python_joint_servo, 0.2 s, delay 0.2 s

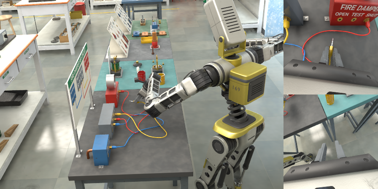R joints 76 94 -84 123 -84 43 -16, 410 -313 156, 49 41 -77, 64 -77 0, 28. L joints 45 32 -52 94 -164 92 75, 560 247 55, 50 35 -79, 56 -83 -1, 14. Torso joints 462. Base. Camera -1005 1377 1088, 71 -53 -46, -62 -78 -6
right.servo_j([1.320, 1.639, -1.473, 2.145, -1.464, 0.757, -0.271])
right.gripper.move(0.028)
left.servo_j([0.785, 0.557, -0.901, 1.635, -2.861, 1.611, 1.311])
left.gripper.move(0.014)
torso.move(0.462)
base.move(0.000, 0.000, 0.000)

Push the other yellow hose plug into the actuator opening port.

right.servo_j([1.319, 1.639, -1.475, 2.144, -1.465, 0.753, -0.273])
left.servo_j([0.985, 0.401, -1.024, 1.255, -2.822, 1.612, 1.492])
left.gripper.move(0.000)
torso.move(0.463)
